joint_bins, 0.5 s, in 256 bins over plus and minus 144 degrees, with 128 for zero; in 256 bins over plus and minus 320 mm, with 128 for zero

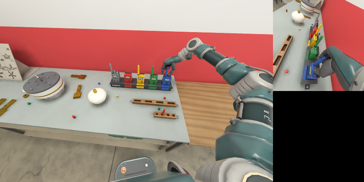R joints 85 57 -84 65 120 -72 -49, 605 -311 954, -13 8 -99, 58 82 -1, 14, tips 15 27 124, 15 68 125, 7 43 74, -10 40 66, -22 39 59. Torso joints 661. Base. Head -9 50. Camera 129 -18 1378, 63 -10 -77, -16 -99 0

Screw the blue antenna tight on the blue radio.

128 119 130 113 129 112 107 36 128 128 128 128 128 128 128 128 128 128 128 128 128 128 128 128 128 128 128 128 128
